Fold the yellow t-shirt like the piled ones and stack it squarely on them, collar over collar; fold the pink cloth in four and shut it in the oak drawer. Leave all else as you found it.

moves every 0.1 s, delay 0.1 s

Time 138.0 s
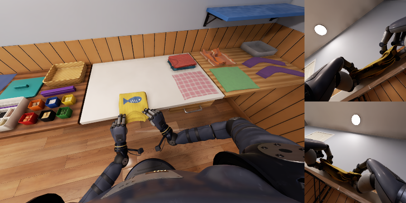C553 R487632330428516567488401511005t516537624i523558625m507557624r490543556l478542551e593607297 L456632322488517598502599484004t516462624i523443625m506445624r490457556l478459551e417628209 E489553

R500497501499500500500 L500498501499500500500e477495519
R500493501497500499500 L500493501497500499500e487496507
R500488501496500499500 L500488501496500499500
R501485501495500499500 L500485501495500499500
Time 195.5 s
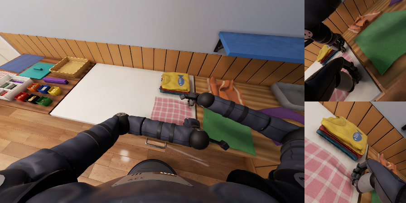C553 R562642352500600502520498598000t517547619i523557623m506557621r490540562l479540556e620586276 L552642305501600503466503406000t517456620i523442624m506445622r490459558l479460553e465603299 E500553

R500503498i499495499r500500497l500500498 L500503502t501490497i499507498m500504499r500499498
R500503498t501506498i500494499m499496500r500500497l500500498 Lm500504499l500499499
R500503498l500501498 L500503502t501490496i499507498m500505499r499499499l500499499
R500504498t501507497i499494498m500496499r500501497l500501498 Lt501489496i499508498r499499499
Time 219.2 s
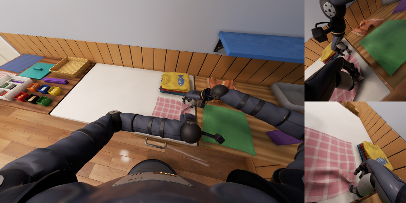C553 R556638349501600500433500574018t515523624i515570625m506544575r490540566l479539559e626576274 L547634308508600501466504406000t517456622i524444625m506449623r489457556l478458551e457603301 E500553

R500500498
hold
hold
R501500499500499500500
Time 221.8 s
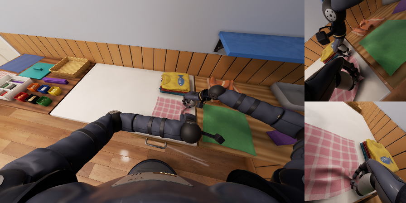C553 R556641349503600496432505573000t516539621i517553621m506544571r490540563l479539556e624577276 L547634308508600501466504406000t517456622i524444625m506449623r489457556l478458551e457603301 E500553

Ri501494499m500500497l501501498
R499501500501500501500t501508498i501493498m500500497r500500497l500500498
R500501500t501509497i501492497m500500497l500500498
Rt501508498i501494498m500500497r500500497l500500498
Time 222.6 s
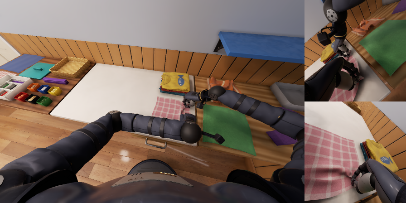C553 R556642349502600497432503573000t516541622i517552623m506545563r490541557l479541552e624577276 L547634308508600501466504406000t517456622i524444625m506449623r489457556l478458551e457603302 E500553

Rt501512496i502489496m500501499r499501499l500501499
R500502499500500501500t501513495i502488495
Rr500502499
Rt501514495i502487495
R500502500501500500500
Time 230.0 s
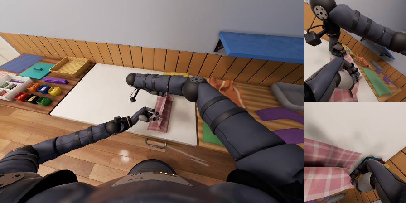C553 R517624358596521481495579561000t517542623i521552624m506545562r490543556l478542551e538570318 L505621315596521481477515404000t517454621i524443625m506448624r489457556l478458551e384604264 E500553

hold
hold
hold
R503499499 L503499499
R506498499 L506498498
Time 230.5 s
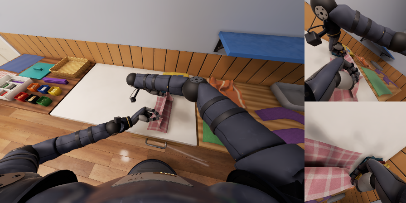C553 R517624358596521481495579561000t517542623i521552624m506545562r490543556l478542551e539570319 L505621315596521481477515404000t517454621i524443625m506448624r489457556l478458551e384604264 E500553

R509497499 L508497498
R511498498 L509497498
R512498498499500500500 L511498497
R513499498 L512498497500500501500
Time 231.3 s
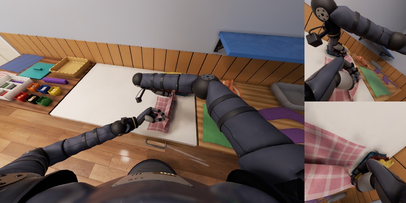C553 R527623356596521480495580560000t517542623i521552624m506545562r490543556l478542551e550567321 L513619313596522480477514404000t517454621i524443625m506448624r489457556l478458551e391612263 E500553

R511503498e510497501 L511502498
R511503498e507495502 L510503498
R509504498e507494501 L508503497
R507503499e504496501 L506502498
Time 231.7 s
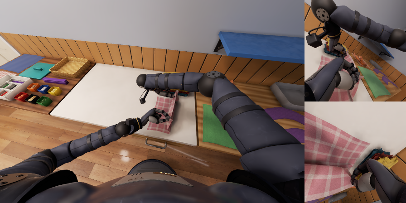C553 R531624355596521480495580560000t517542623i521552624m506545562r490543556l478542551e554565321 L518620313595522480477514404000t517454621i524443625m506448624r489457556l478458551e395615263 E500553

R504502499e501498501
L501501499
hold
hold
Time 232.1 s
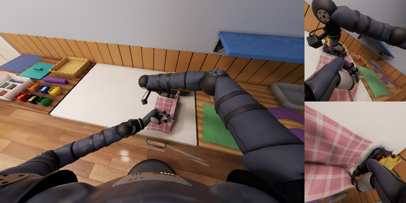C553 R533625355596521480495580560000t517542623i521552624m506545562r490543556l478542551e554564321 L519621312596522481477514404000t517454621i524443625m506448624r489457556l478458551e396616262 E500553

hold
R498500501 L498501500
R495501502 L495502501
R493503502 L492504501
R493503502 L491505501
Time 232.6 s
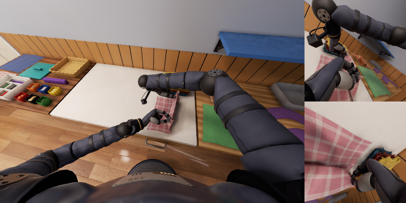C553 R531625355596521480495580560000t517542623i521552624m506545562r490543556l478542551e552565321 L518621313596522481477514404000t517454621i524443625m506448624r489457556l478458551e395615263 E500553

R492504502 L490505501
R492504502 L490505502500499499500
R491505503 L489507502
R490505503e487509498 L489508501500500500500
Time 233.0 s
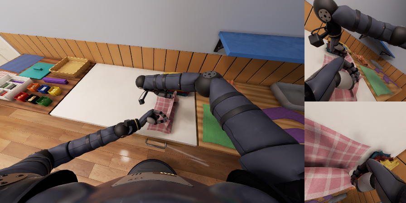C553 R528627356596521479495580560000t517542623i521552624m506545562r490543556l478542551e548567321 L513624313596522481478515404000t517454621i524443625m506448624r489457556l478458551e392612262 E500553

R490505503e491511496 L489508501
R491506503e491510496 L489507502500500501500
R492506503501499501500e490509498 L490508501500500502500
R491506502501499502500e493508497 L490508501501500502500
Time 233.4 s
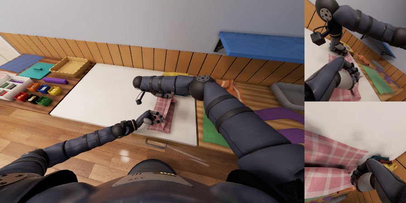C553 R524629357596521480495580560000t517542623i521552624m506545562r490543556l478542551e543571319 L509627314596523482478514404000t517453621i524443625m506447624r489457556l478458551e388609262 E500553

R492506502e493509497 L490508501
R493506502500500501500e492508497 L491509501500500502500
R493506502500500501500e493508496 L493508501
R494505502501500502500e494507497 L493507501500501501500
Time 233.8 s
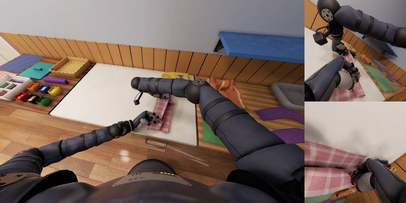C553 R520632358595523480493579560000t517542623i521552624m506545562r490543556l478542551e540574318 L505630315595525482478514404000t516453621i524443625m506447624r489457556l478458551e386607263 E500553

R495504502e495507497 L494506500501501501500
R496504502e495506497 L495505500
Re497504498 L498503499500500501500
L499501499
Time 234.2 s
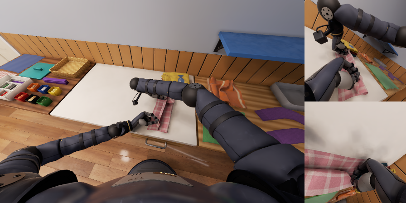C553 R518634359595525480492579561000t517542623i521552624m506545562r490543556l478542551e538577316 L502633315595526481477515404000t516452621i524443625m506446624r489457556l478458551e385605264 E500553

hold
hold
hold
R498501501500500502500 L498501500500500502500
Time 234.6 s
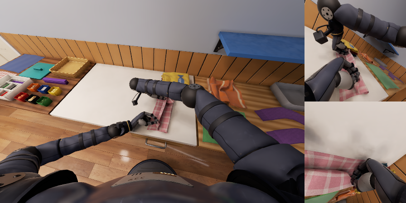C553 R518634359595525480492579561000t517542623i521552624m506545562r490543556l478542551e538577316 L502633315595527482477515404000t516452621i524443625m506446624r489457556l478458551e385605264 E500553

R496502502501500504500 L495503500501500504500
R495502503501500506500 L494503499501500505500
R495502503501500506500 L494503499501500505500
R495502503501500505500 L495503500501501505500i498512496
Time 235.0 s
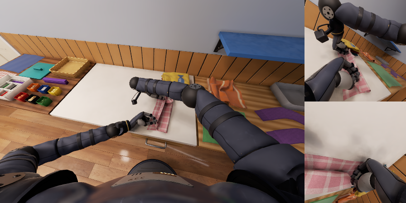C553 R516636360593532480486578562000t517542623i521552624m506545562r490543556l478542551e539577317 L500635315593533482476515404000t516452621i524443625m506446625r489457556l478458551e383603263 E500553

R495502503501499505500 L494503500501501506500
R495502503501499505500 L494503499500500506500m499509495
R496501503501500505500 L494503499500500505500m499510495
R498501502 L497502498
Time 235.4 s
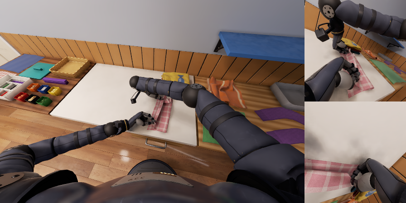C553 R513637361590539481481576562000t517542623i521552624m506545562r490543556l478542551e540577317 L497636316590540482475514404000t516452621i525444626m505446625r489457556l478458551e381601264 E500553

R500500502501500501500
L500500498500500501500
hold
hold
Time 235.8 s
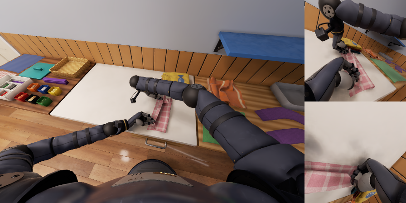C553 R513637361590540481480575563000t517542623i521552624m506545562r490543556l478542551e540577317 L497636316590541483475514404000t516452621i525444626m505446625r489457556l478458551e381601264 E500553

hold
Rt500514494i499486493 L499501498t502489495m500509495
R501498502t499505497i497493496m500499504r500499502l501499502 L498502498499501500500t501499499i498504498m501502498r500502502l501501502
R500498503501500500500t498492500i495506500m500499508r500499504l500499504 L498501498t500513502i499495499m501492500r500501504l501501503
Rt498486501i495515501m500501508r500498509l501498507 L498500499t499521504i499490500m501488501r500502509l500501505
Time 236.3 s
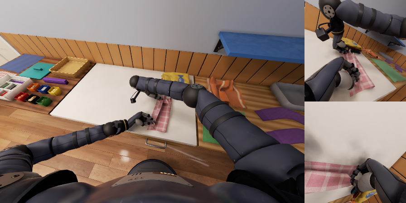C553 R513637361590540481480575563000t516540623i519552624m506544565r490542557l479541552e540577317 L496637316589541482474513404000t515453621i524443626m506445625r490458557l478459552e380600264 E500553

R498499501t500485502i497516502m500498505l501498506 L498500499t499520503i501489500m500488501l500501504
Rt500490501i498511501m500499504l500499504 L498500500i500493501
R498500500t500497501i499503501m500499503r500500502 L498500500r500500502l500500502
R497500500l500500501 L497500501
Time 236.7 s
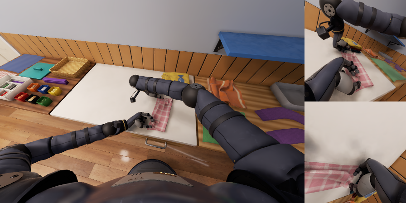C553 R512636362590540481480575563014t515526624i515568625m507543572r490541565l479539559e539577317 L496637315589541482474513404025t515473624i524433625m506433625r490459565l478460556e380599264 E500553

R491498502500500502500 L493499501500500501500l500500502
R486496503501500504500 L488498502501500502500
R483494503501500506500 L484497503501500502500
R482493503501500507500 L483496504501500503500
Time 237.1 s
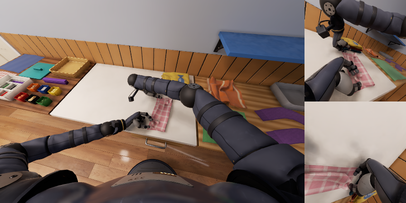C553 R508636363588543482477573564014t515526625i515567626m507543574r490541566l479539559e535576316 L492636316589543482474513404026t515474624i524433626m506433625r490459566l478460558e377595264 E500553

R485492503502500509500 L484495504501500505500l501501501
R490491502503500511500 L486495503501500508500
R493490501503500512500 L487494503502500510500
R494489500503500513500 L488492503502500511500
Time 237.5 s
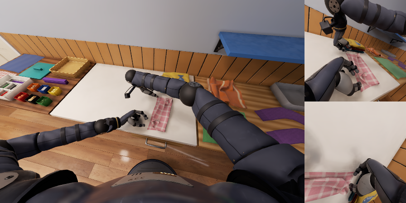C553 R502633364581556483467568566014t515526625i515567626m507543574r490541566l479539559e539574317 L485635318584551483473512404027t515474624i524433626m506433625r490459566l478461559e373587265 E500553

R494489500502500513500 L487491503502500511500
R495488500502500514500e522496505 L488491502502500511500
R496488500503500514500 L489490502503501512500
R497488500503501513500 L491490502503501512500
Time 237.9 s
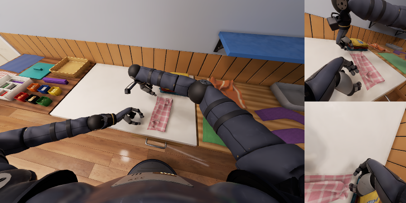C553 R499628364568572486454557568014t515526625i515567626m507543574r490541566l479539559e549573319 L479632319575564485471511405027t515474624i524433626m506433625r490459566l479461559e369578267 E500553

R498488499502501513500 L494490502502500511500
R499489499502500512500 L495490502502500510500e498486506
R500490499502500511500 L496490501502500510500e499487507
R500491499502500510500 L498490501502500509500
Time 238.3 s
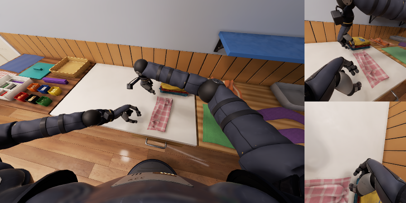C553 R497623364554583489445545570014t515526625i515567626m507543574r490541566l479539559e558574319 L476628320564576487469509405027t515474624i524433626m506433625r490459566l479461559e368572269 E500553

R501492499502500508500 L500492501502500507500
R501492499501500507500 L500493500501501506500
hold
L500499500500500501500
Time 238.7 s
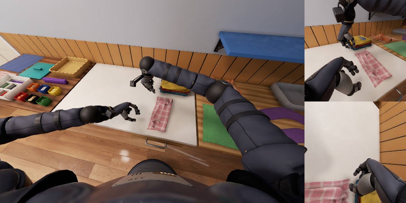C553 R497620363544589490440537571014t515526625i515567626m507543574r490541566l479539559e563574319 L475624320555582488468508406027t515474624i524433626m506433625r490459566l479461559e368569271 E500553

R500500500500500500500
hold
hold
Lt500504501i499494501m500504498
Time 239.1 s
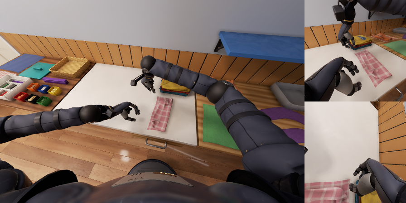C553 R497620363544590490440537571014t515526625i515567626m507543574r490541566l479539559e563574319 L475625320555583488468508406027t515474624i524433626m506433625r490459566l479461559e368570271 E500553

Lt500515502i498482502m499516486
Lt500528501i497470500m499523468
Lt500531498i495470497m500518457
R500500500 Lt500524497i494480496m501507467
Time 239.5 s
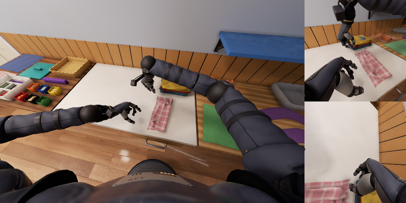C553 R497620363544589490440537571014t515526625i515567626m507543574r490541566l479539559e563574319 L475625320555583488468508406055t515499625i520404627m505456593r490459566l479461559e368570271 E500553

Li495491497m501501483
Lm501500494
hold
hold
hold
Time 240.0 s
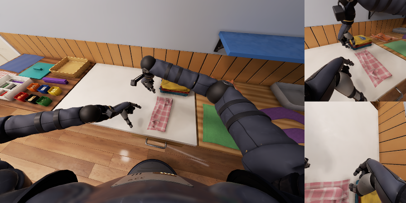C553 R497620363544589490440537571014t515526625i515567626m507543574r490541566l479539559e563574319 L475625320555583488468508406072t515512623i516395624m507457575r490459566l479461559e368570271 E500553

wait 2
R504500498501502503500 Lt500495502i499512502
R507500496502505505500 L501500500t500488502i499518502
R510500495503506506500 L502499501i500516501
R511500494503507507500 Lt500489500i500512500
